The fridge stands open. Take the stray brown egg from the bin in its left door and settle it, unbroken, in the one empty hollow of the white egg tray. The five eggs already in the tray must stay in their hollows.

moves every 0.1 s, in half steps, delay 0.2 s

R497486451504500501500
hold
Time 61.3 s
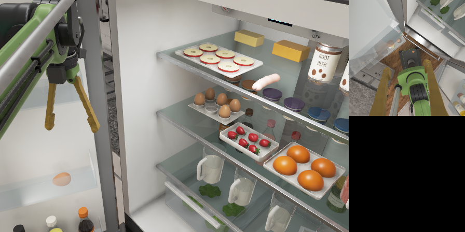C533 R440613399500600499600500494096e441556254

hold
R502506531
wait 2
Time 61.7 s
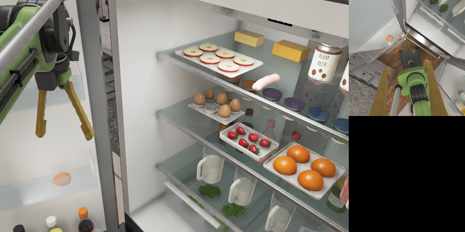C533 R439610389500600502600500494096e441556255

hold
hold
hold
hold
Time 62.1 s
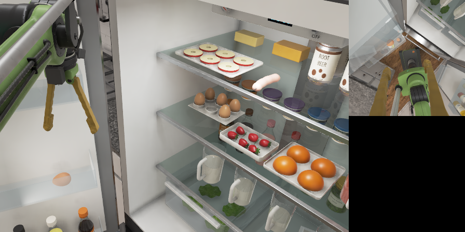C533 R440613400500600499600500494096e441554258

hold
hold
hold
hold
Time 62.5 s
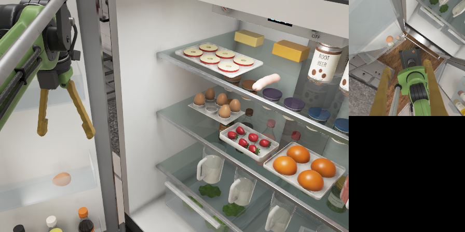C533 R439611391500600502600500494096e441558251

hold
hold
R497500508499492496495
R493496495499482490500
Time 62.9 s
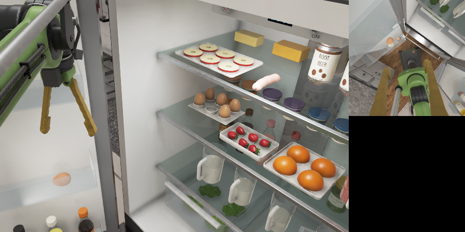C533 R440612397500600500600500494096e441553260

R490492484500474488500
R488492472500468486492
R488502488498466484500
R488510500496466483500
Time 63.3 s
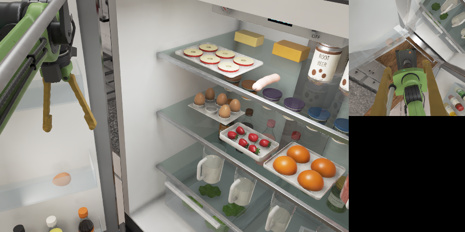C533 R439612399507600499599493508090e444555257

R489512492494466485500
R488514482494466485494
R487516480496464483500
R486518486496464483500
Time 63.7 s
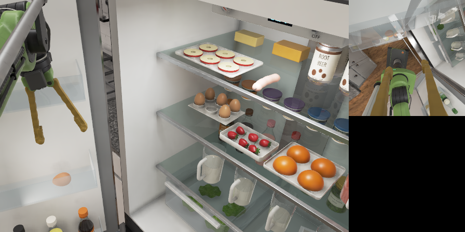C533 R436613393519598500593482533083e449554260

R485518490496464485500
R487518494496464485494
R486520496498466484500
R484522496498466484500
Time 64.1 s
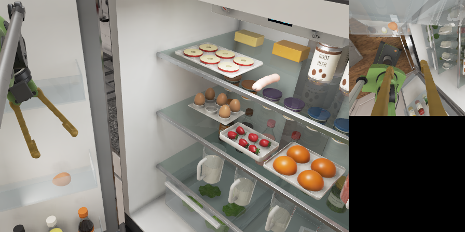C533 R433617390531595505578472556077e457556258

R483524493498466484500
R483524491498466484496
R483524491498466484500
R483526491499466482496
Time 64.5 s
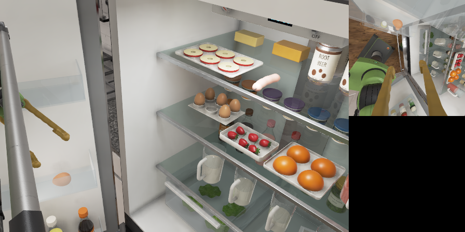C533 R429622390541591513557464574071e466557258

R481526491501468482500
R480526487501468482496
R482524487501468482500
R479528503501470480496
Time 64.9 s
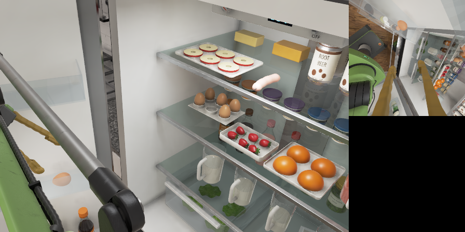C533 R426629393548585523532459585063e477559260

R478534525499470480500
R479538533499470480494
R481540534499470478500
R482542530499470476500
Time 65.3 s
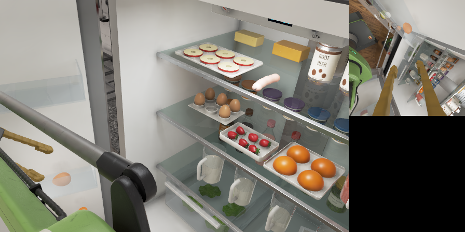C533 R422635393554576535505455589056e480558267

R479540519499472476500
R481538507499474478500
R482534497499478478500
R482530499497480477500
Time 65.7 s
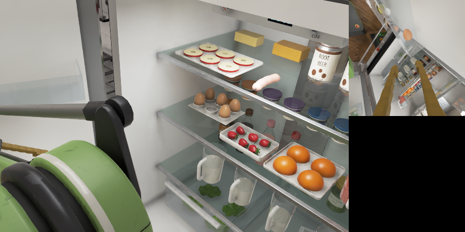C533 R418644401559566546479458588051e476553277

R481530519493482477500
R484530528491486477500
R486524530491488478500
R486518526489490480500
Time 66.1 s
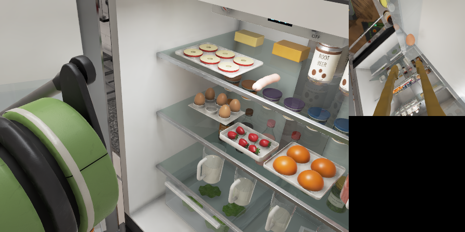C533 R414651403562557553459465584051e468549287

R491508519488494484500
R491504521488498488500
R494502525489500490500
R495498521491502493500
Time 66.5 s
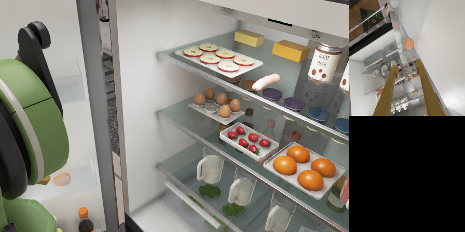C533 R412655409567552553450478584051e456545297

R496496514493502495500
R496496512492502497500
R497498506
hold
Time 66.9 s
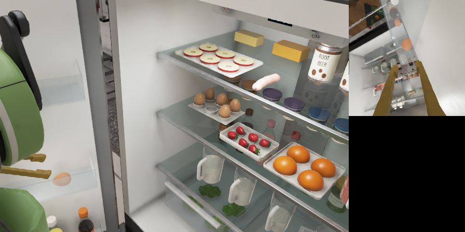C533 R411655415570552548450487586051e448544302

hold
hold
hold
hold
R497496493
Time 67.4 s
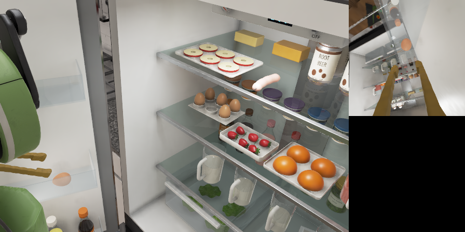C533 R411655415570553548451488586051e447544303

R497494492
hold
hold
hold
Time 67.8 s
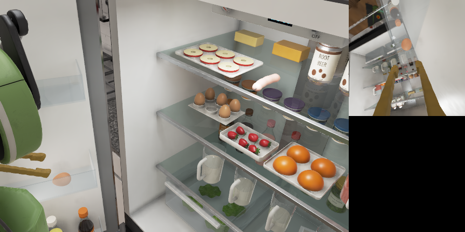C533 R411655415570553548451488586051e448544303

R489508508504492503500
R479520521507484505500
R477536535505484511500
R484548540499490518500
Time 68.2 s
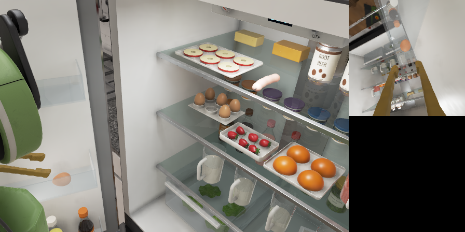C533 R410656416568553551448486584051e448544303

R499550532493500521500
R512548518489508521500
R519542509487512520500
R524538503485514518500
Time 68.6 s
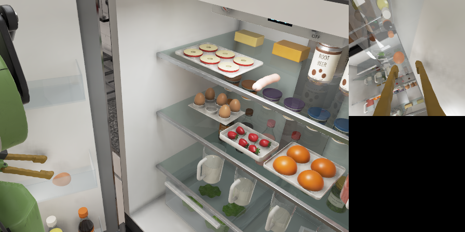C533 R408666424559561552446481582051e443543306

R524532499488516516500
R520526499490514513500
R516520498490512511500
R514518498493510509500
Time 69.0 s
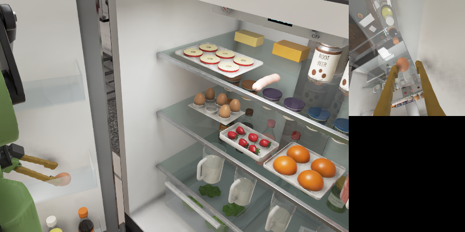C533 R413674425555573540458483589051e441543308

R512514498495508507500
R510512499495508505500
R510508497495508503500
R508508499497506504500
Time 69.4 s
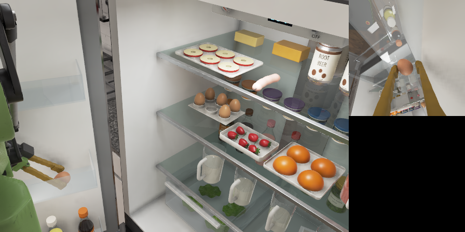C533 R416678426553578532465485593051e440543310

hold
R501500496
R499498496500500500500
R501498496500500500486
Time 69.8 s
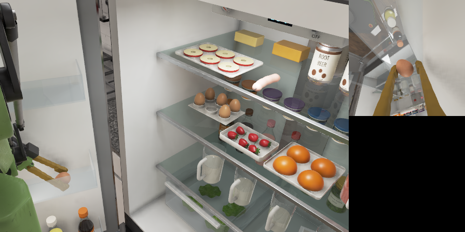C533 R418680426553580529469486594051e439543312

hold
R498498498
hold
hold
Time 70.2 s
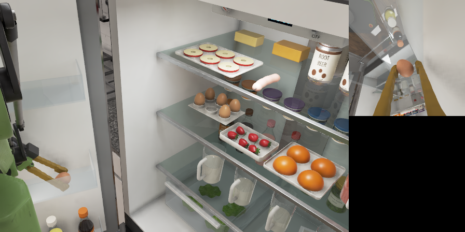C533 R418680426553580529469487594047e439543312

hold
R500496498502500500500
R500492498504500499500
R500488500508498499500
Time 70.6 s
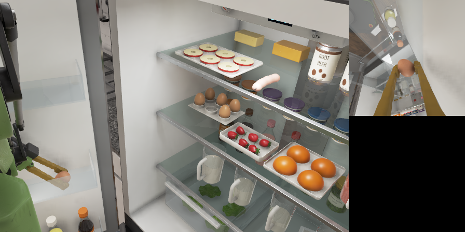C533 R418680426553580529469486594041e439543312

R498486502510496499500
R499480504514496500500
R499474506520494499500
R499468508526492500500
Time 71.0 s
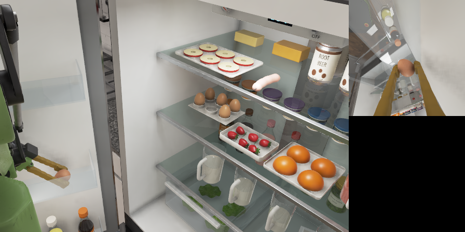C533 R418678427552578535467481593041e440543310

R501460508530490500500
R503454507534490501500
R506452503536492503500
R506454499533494507500
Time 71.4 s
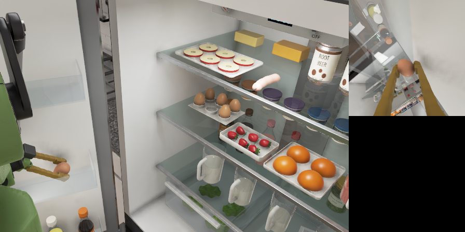C533 R418671429550570551462464585041e445544302

R507456497531494509500
R507466495523496507500
hold
R498494498
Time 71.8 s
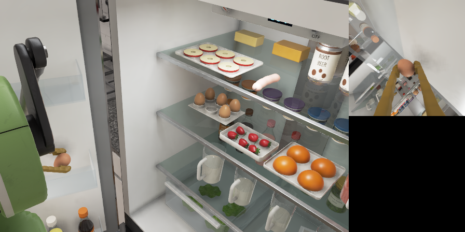C533 R420662429544558568461444573041e454546290

hold
hold
R516486498509504505500
R532474503516510512500
